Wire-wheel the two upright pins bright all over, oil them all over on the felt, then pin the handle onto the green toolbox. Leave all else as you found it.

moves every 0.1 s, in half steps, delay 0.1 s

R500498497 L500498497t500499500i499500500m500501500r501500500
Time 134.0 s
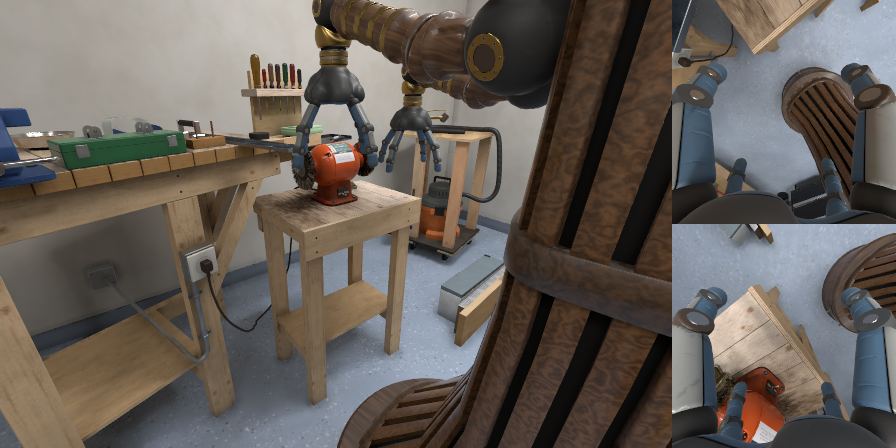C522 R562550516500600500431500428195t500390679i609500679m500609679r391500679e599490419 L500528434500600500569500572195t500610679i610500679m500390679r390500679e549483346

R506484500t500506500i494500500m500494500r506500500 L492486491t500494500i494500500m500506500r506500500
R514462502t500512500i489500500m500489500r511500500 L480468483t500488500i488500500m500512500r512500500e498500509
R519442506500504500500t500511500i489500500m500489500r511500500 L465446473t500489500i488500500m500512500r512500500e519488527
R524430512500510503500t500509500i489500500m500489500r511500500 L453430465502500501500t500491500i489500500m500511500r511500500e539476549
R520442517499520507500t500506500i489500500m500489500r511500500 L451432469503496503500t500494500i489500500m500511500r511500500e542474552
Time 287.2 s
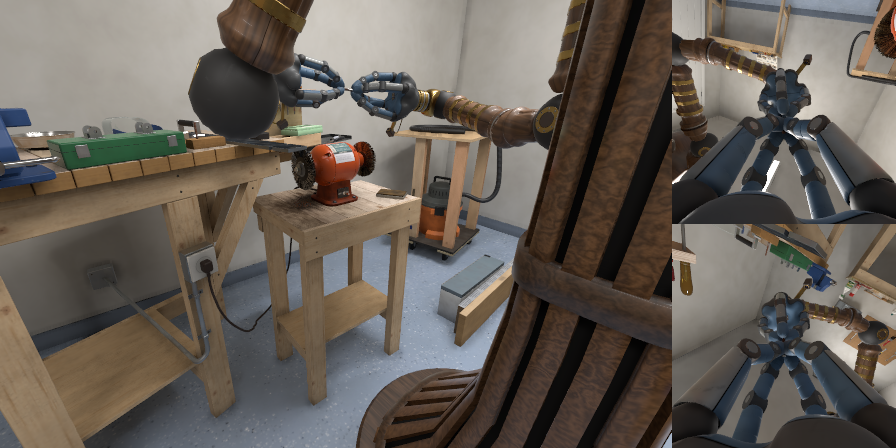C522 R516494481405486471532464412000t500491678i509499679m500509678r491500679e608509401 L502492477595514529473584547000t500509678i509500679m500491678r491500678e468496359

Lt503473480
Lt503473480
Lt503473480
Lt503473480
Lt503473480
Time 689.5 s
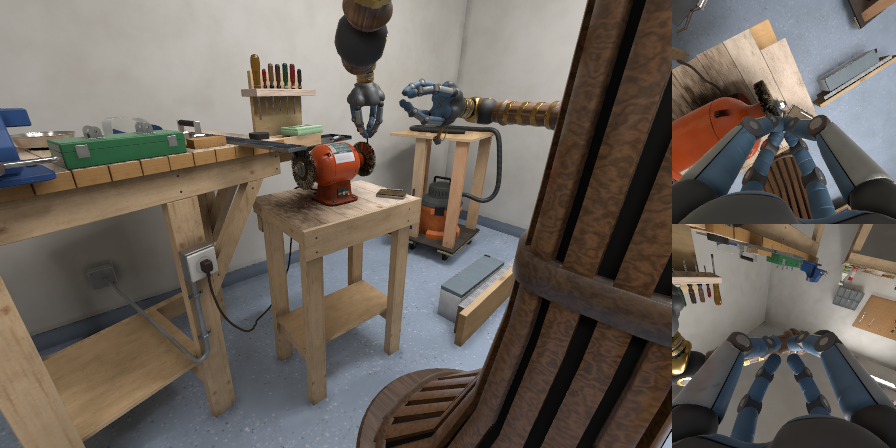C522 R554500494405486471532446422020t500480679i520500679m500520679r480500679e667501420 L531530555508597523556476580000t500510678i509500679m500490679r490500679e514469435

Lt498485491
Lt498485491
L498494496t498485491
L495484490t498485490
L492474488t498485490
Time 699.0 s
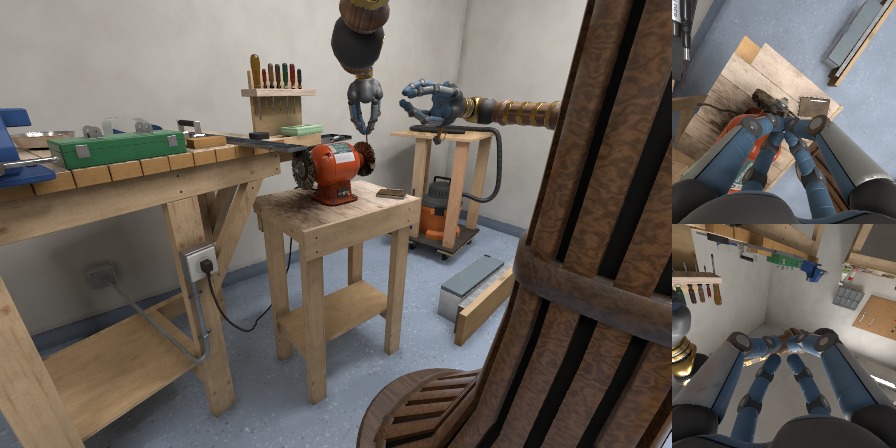C522 R554500494405486471532446422020t500480679i520500679m500520679r480500679e667501420 L530527554509597523591483538000t500510678i509500679m500490679r490500679e512470434

L500498497507594522500t497480486
L500498497507594522500t497480486e476484506
L498498496509594521500t497480486
L498496496509596521500t497480487
L498496496507596522500t497480487
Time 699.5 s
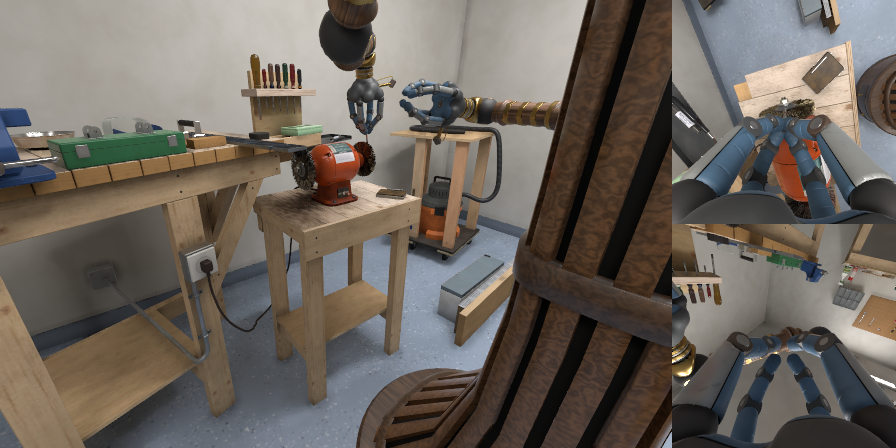C522 R554500494405486471532446422020t500480679i520500679m500520679r480500679e667501420 L530527554508597523586504450000t500509678i509500679m500490679r490500679e506468435

L500498497507594522500t497480487
L500498497507594522500t497480487
L498498496509594523500t497480487e478482507
L497496497510594522500t497480487
L498498496507594522500t497480487
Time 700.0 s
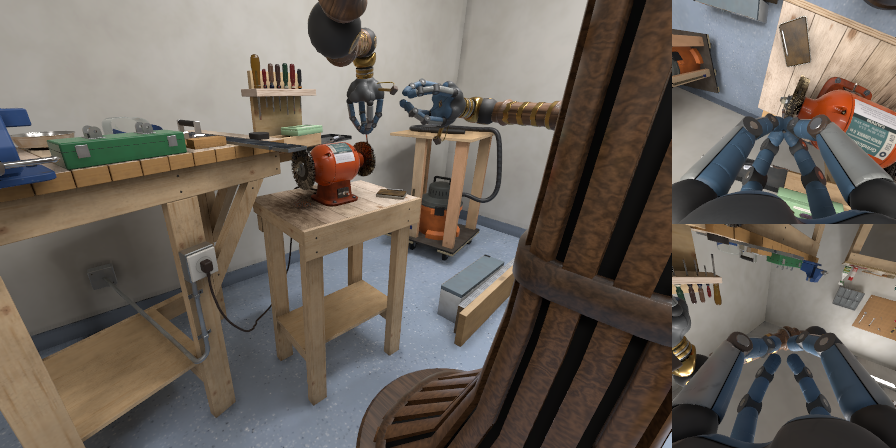C522 R554500494405486471532446422020t500480679i520500679m500520679r480500679e667501420 L530526554508597524510523403000t500509678i509500679m500490679r490500679e500465435

L498498496507594522500t497480487
L500496497507596522500t497480487
L500498497507596522500t497480487i473500481
L500498497509594523500t497480487e481476510
L498496496509594523500t497480487
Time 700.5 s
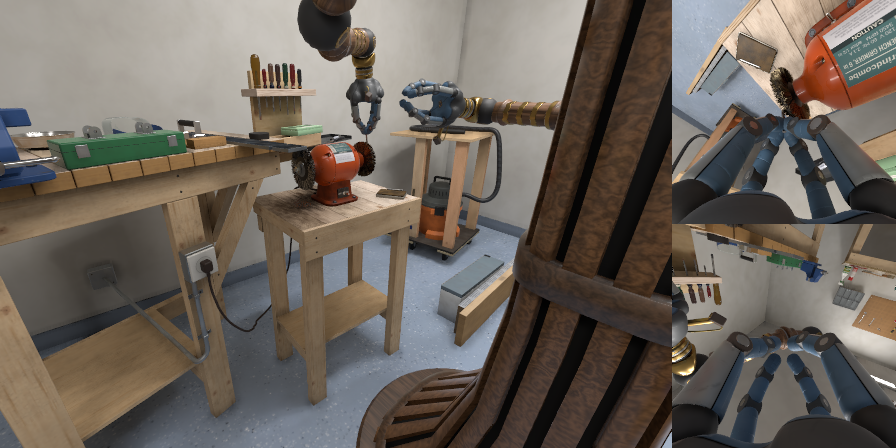C522 R554500494405486471532446422020t500480679i520500679m500520679r480500679e667501420 L530527554508597524419520445000t500510678i509500679m500491679r490500679e494460437

L498496496507594522500t497480487
L501498496507594522500t497480487
L500498497507594522500t497480487
L498496496509594523500t497480487
L498496496509594523500t497480487
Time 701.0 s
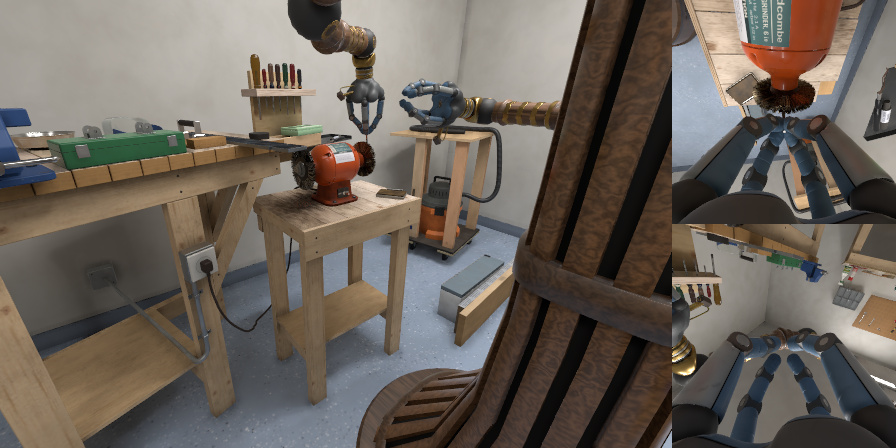C522 R554500494405486471532446422020t500480679i520500679m500520679r480500679e667501420 L530526554508597523403503524000t500510678i509500679m500491679r490500679e490456438

L500498497507596522500t497480487e491476508
L500496497507596522500t497480487
L498496496507594522500t497480487e489474509
L500498497510594522500t497480487e479454516
L500496497510598522500t497480487e472428524
